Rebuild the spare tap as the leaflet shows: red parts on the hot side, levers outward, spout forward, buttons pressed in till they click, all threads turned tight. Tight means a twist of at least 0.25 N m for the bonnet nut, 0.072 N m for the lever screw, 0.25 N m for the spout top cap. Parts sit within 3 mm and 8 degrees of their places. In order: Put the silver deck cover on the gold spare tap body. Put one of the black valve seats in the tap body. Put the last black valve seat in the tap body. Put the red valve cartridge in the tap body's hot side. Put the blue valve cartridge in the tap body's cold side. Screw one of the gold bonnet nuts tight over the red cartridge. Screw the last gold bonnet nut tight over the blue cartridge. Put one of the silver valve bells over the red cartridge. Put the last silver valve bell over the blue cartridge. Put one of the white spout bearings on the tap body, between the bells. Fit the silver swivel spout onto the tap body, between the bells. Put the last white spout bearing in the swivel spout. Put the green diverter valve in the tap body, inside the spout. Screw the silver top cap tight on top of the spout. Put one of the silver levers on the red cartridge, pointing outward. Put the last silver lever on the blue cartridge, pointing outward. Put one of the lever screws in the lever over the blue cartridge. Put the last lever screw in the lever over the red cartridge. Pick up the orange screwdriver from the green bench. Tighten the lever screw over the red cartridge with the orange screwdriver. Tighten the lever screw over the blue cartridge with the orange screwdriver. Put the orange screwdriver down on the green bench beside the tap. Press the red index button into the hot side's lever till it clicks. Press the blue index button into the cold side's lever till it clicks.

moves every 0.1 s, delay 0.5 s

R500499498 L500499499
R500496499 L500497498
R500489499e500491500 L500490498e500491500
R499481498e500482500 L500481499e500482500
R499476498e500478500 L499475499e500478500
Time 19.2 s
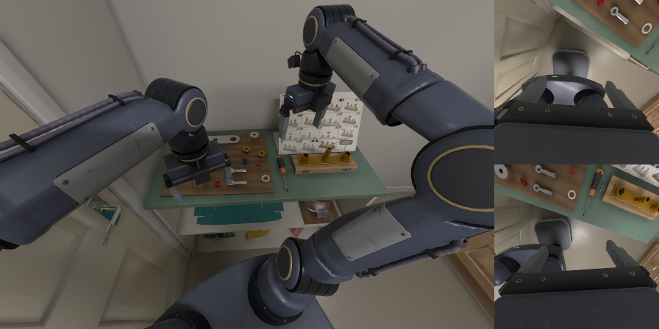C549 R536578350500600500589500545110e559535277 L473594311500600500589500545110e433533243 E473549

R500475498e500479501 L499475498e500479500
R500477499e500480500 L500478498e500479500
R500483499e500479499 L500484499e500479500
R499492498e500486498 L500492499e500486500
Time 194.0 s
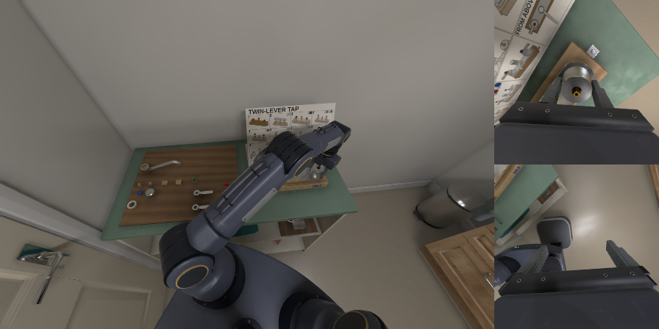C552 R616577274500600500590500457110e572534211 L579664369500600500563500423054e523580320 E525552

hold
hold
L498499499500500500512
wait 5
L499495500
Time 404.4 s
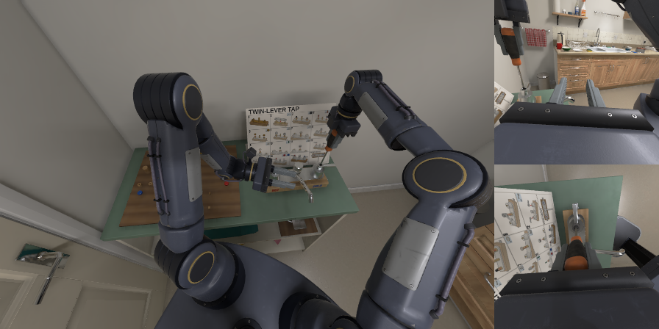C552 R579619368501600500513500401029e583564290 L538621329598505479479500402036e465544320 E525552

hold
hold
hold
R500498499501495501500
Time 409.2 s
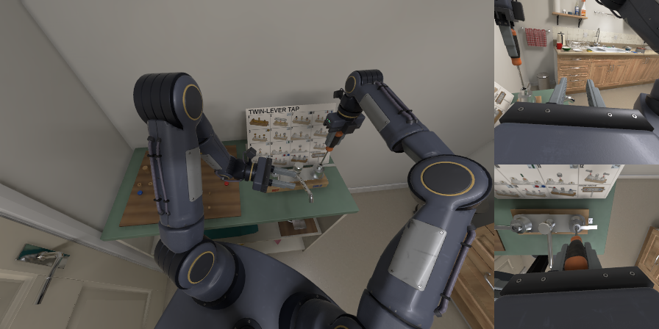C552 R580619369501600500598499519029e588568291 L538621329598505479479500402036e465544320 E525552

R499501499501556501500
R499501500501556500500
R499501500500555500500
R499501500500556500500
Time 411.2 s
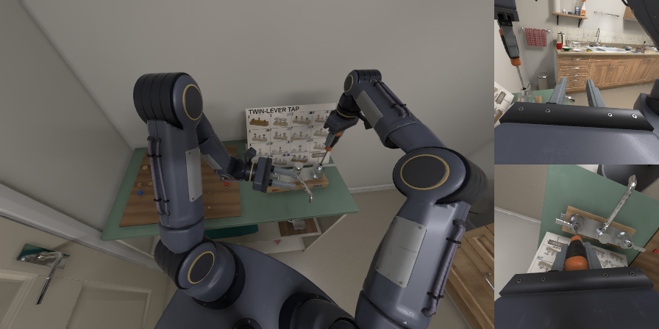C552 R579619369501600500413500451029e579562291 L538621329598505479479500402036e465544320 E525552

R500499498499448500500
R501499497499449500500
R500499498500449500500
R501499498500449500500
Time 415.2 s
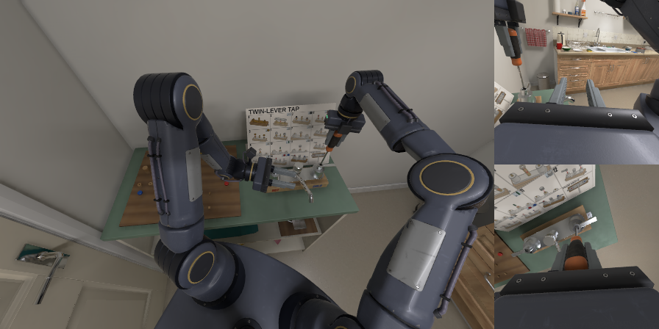C552 R580619368500600500595500468029e587566290 L538621329598505479479500402036e465544320 E525552

R499501500500556500500
R499501500500555500500
R499501500501555500500e496500501
R499501500501555500500
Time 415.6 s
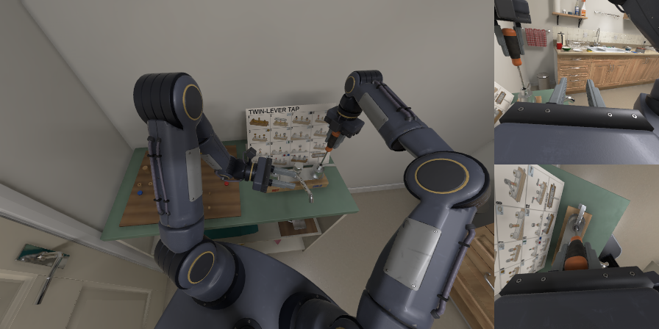C552 R579619368501600500551500414029e585565290 L538621329598505479479500402036e465544320 E525552

R500501500501552500500
R500501500501532500500
R500501499501513500500
hold
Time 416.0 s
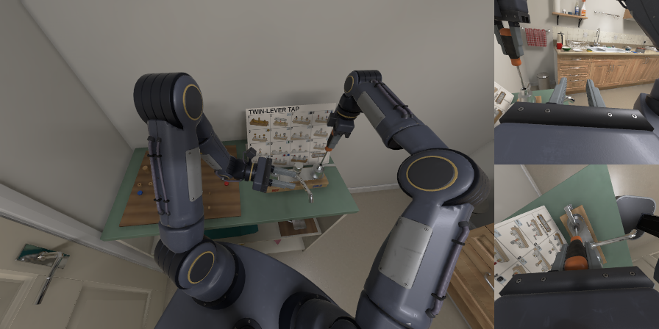C552 R579619369501600500463500407029e581563290 L538621329598505479479500402036e465544320 E525552

hold
R500498499500494500500
R500496499500486500500
R499495499500472500500
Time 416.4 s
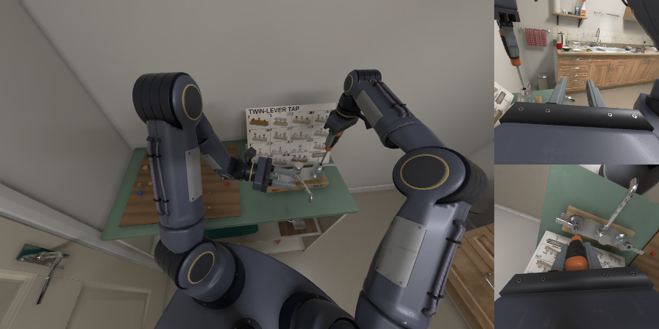C552 R579619369501600500415501447029e579562291 L538621329598505479479500402036e465544320 E525552

R499497498500457501500
R500499497500450500500
R501499497500449500500
R500498498500448500500e509505501
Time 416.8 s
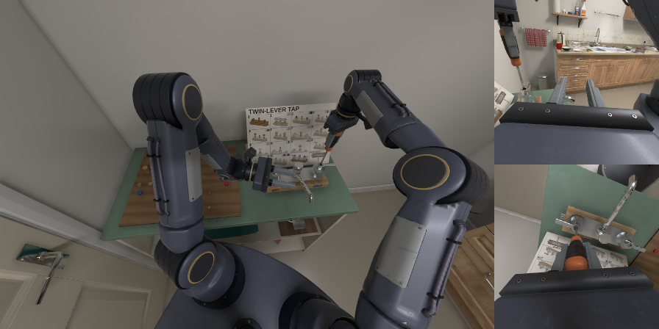C552 R579619369501600500414501449029e579562290 L538621329598505479479500402036e465544320 E525552

R501499498500449500500
R501500498500448500500
R500499498500448500500
R501499498500448500500
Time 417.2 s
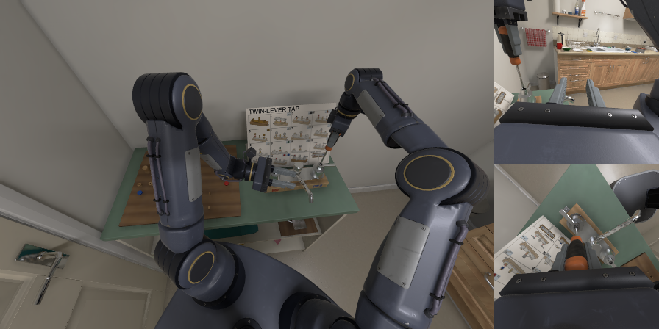C552 R579618369501600500454500411029e581563290 L538621329598505479479500402036e464544320 E525552

R501499498499448500500
R501500498499449499500
R500500499500448499500e506507502
R500499499500449500500
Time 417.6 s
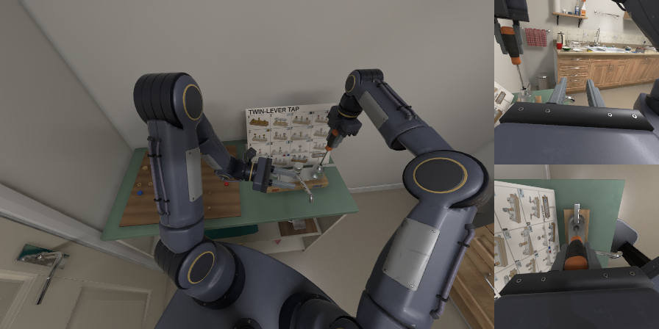C552 R579618368500600501529501404029e584564290 L538621329598505479479500402036e465544320 E525552

R501499499500449500500
R501499499500448500500
R501499499500449500500
R501499500500448500500
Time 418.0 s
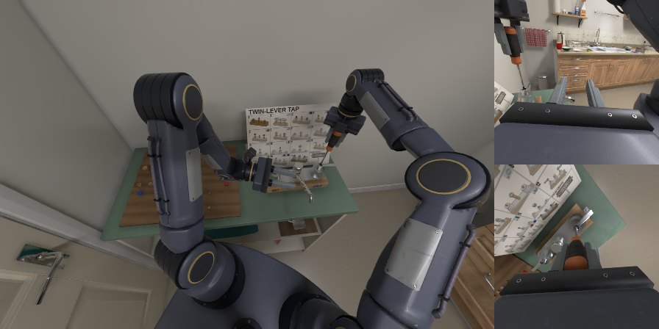C552 R579618368500600500588500452029e585566290 L538621329598505479479500402036e465544320 E525552

R500499500500448500500
R499499500500448499500e503508504
R499499499500448499500
R500499499500448500500
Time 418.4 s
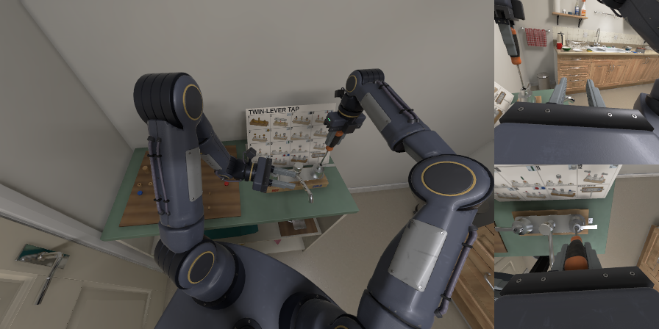C552 R580618368500600500599500517029e588568290 L538621329598505479479500402036e465544320 E525552

R500499500500449500500
R499499500500450500500
R498500499500450500500
R499502499500461500500
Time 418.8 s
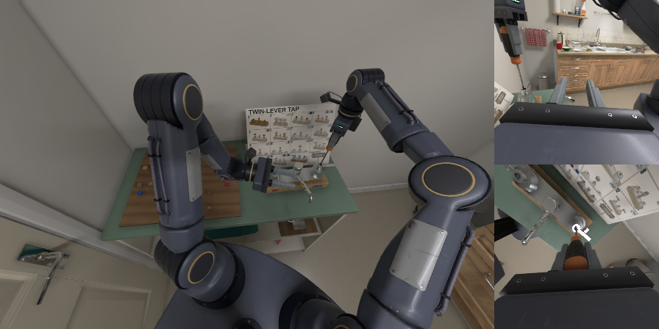C552 R580618369500600500551499586029e589570291 L538621329598505479479500402036e465544320 E525552

R500504499500478500500
R500504499500510500500e501504501
R500502499501539500500e501501500
R500501499501552500500
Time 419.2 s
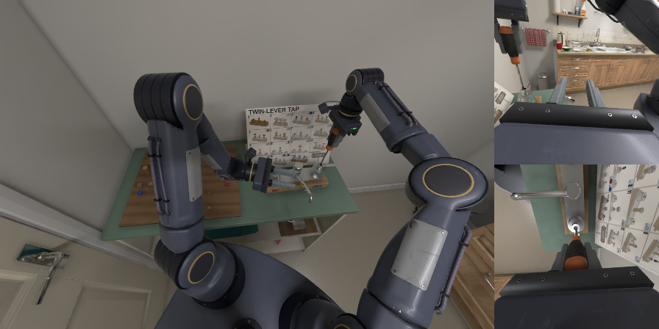C552 R580618369500600500478500598029e590572292 L538622329598505479479500402036e465544320 E525552

R500501499501555500500
R500501499501554500500
R500501498501555500500
R500501498501556500500e499497499
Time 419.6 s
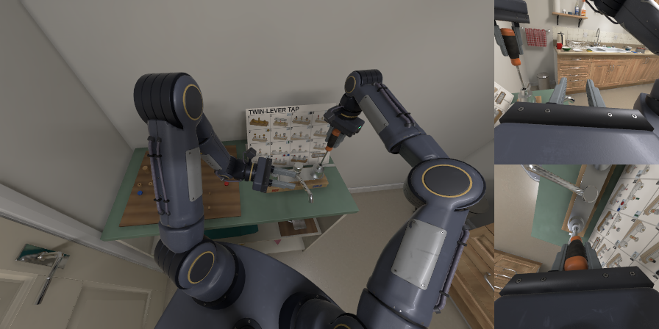C552 R580620369500600500446500584029e590573293 L538621329598505479479500402036e465545320 E525552

R500501498501555500500
R500501499501555500500
R499501499501555500500
R499501499501555500500
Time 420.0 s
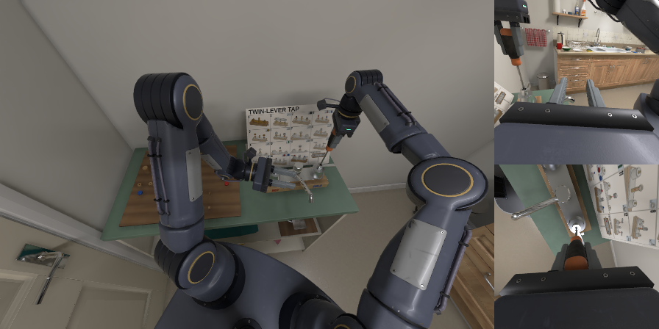C552 R580619369500600500527500596029e589571292 L538621329598505479479500402036e465544320 E525552

R499501499501556500500e498498499
R499501499501556500500
R499501499501556500500
R499501499501555500500
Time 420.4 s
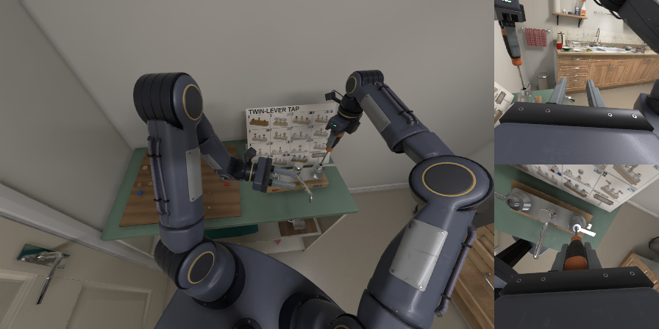C552 R580619369500600500589500546029e588569291 L538621329598505479479500402036e465544320 E525552

R499501499501555500500
R499501499501556500500
R499501500500556500500
R499501500500555500500e496500502
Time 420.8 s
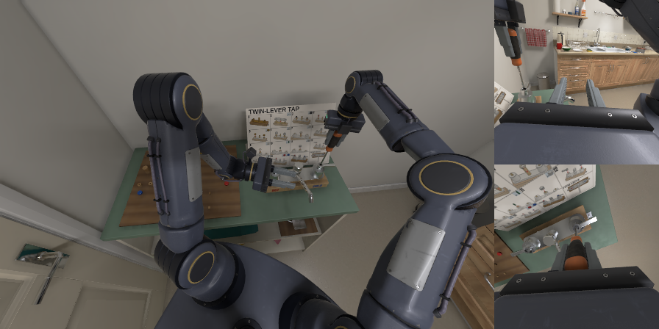C552 R580619368501600500595499468029e587567290 L538621329598505479479500402036e465544320 E525552

R499501500501555500500
R499501499501556500500
R499501500501555500500
R500501500501556500500
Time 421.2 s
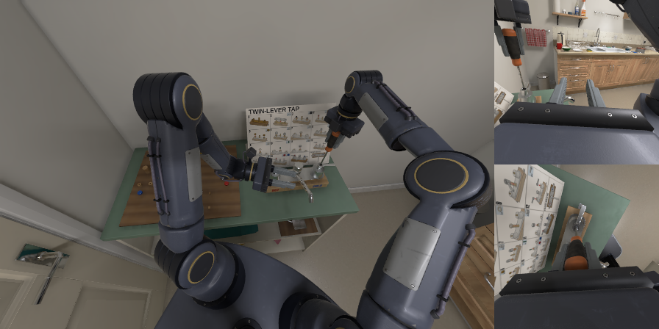C552 R579619368501600500542500409029e584564290 L538621329598505479479500402036e465544320 E525552

R500501500501551501500
R500501500501533501500
hold
R499501499500503500500
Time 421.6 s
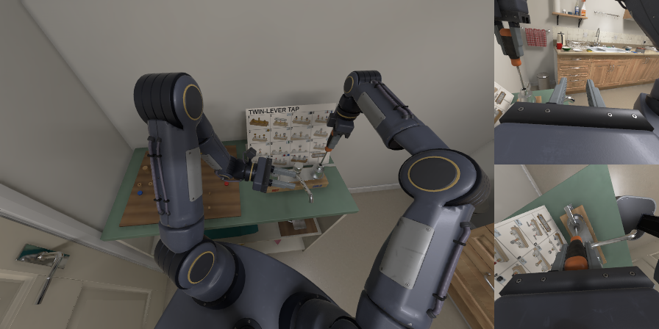C552 R579620369501600500464500407029e582563290 L538621329598505479479500402036e465545320 E525552

hold
hold
R500498499500495500500
R499496499500487500500
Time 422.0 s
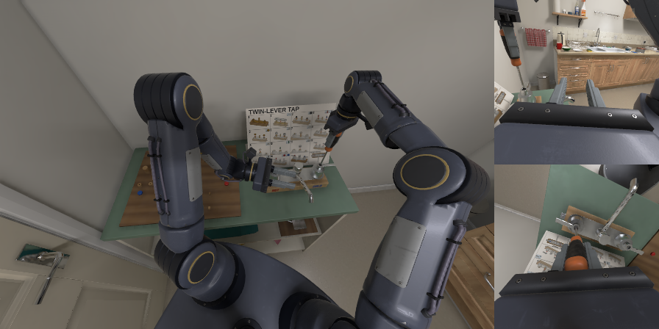C552 R579620369500600500415500447029e579562290 L538621329598505479479500402036e465545320 E525552

R499495498500471501500
R500497497500457501500e509504499
R501499497500451500500
R501499498500448500500
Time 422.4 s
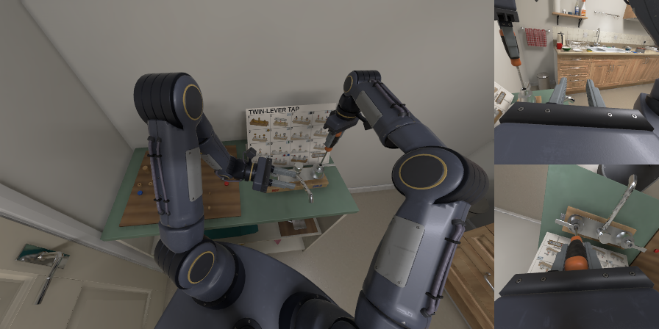C552 R579620369501600500412501452029e579562290 L538621329598505479479500402036e465544320 E525552

R500499498500449500500
R500499498500449500500
R501499498500448500500
R501499498500448500500e507507502
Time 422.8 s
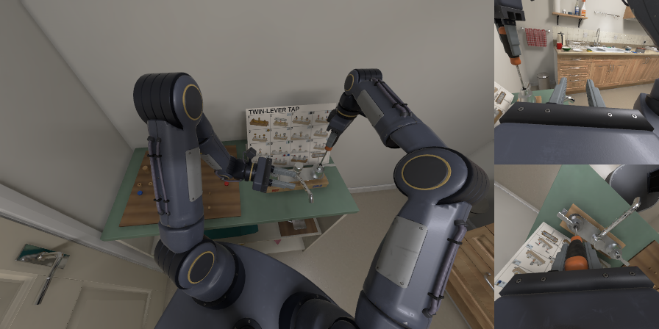C552 R579619369500600500438500421029e580563290 L538621329598505479479500402036e465544320 E525552

R501499498500449500500
R501500498500448500500
R500499499500449500500
R500499499500449499500
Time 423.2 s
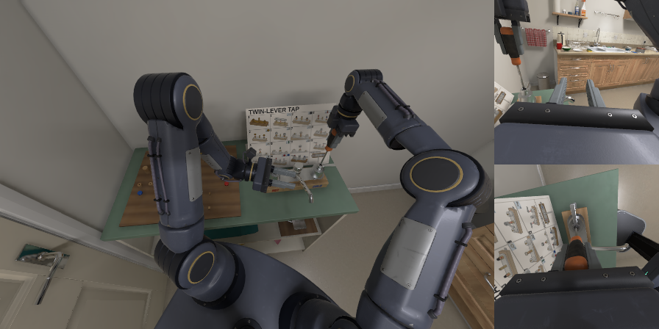C552 R579619368500600500501500400029e583564290 L538621329598505479479500402036e465544320 E525552

R501499499500449499500
R501500499500448500500
R501500499500448500500e506508504
R500499500500448500500
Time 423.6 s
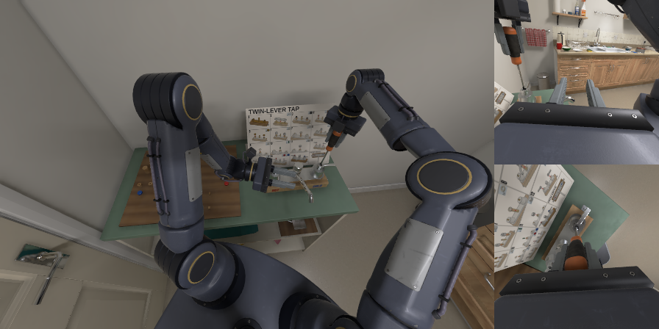C552 R579618368500600501577500436029e585565290 L538621329598505479479500402036e464544320 E525552

R500499500500448500500
R500499500500449499500
R500499499500449499500
R499499499500448500500
